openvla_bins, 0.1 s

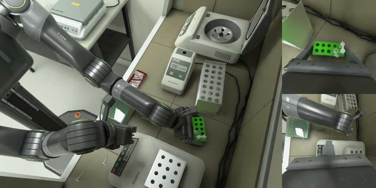R -28 112 624, 50 8 86, 86 10 -50, 0. L 224 140 778, 75 34 57, -3 87 -49, 110. Camera 782, -9 -49 -87

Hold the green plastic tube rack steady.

128 128 128 128 128 128 1 128 128 128 128 128 128 162
